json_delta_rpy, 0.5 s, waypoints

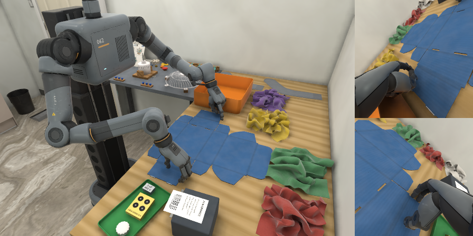R 527 -202 23, -19 0 -98, 98 0 -19, 53, tips 17 12 123, 27 82 125, 6 81 124, -16 81 121. L 508 256 16, -8 5 -100, -91 39 9, 0, tips 35 -77 95, 30 -112 120, 6 -40 65, -13 -38 59. Base. Camera 828 -689 639, -42 72 -55, 88 48 -4

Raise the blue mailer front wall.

{"right": {"position": {"x": -32.2, "y": -0.1, "z": 1.4}, "rotation": {"roll": -0.1, "pitch": -0.2, "yaw": 0.5}, "grip": 0.54, "thumb": {"thumb_x": 0.1, "thumb_y": -0.1, "thumb_z": 0.0}, "index": {"index_x": -0.4, "index_y": -1.3, "index_z": -0.8}, "middle": {"middle_x": 0.0, "middle_y": -0.9, "middle_z": 0.3}, "ring": {"ring_x": -0.5, "ring_y": 0.4, "ring_z": 0.0}}, "left": {"position": {"x": -31.6, "y": -1.0, "z": -2.3}, "rotation": {"roll": 0.0, "pitch": 0.2, "yaw": -0.1}, "thumb": {"thumb_x": 0.0, "thumb_y": 0.1, "thumb_z": 0.1}, "index": {"index_x": -0.3, "index_y": -0.2, "index_z": -0.9}, "middle": {"middle_x": 0.0, "middle_y": -0.3, "middle_z": 0.8}, "ring": {"ring_x": 0.2, "ring_y": 0.2, "ring_z": 0.9}}}
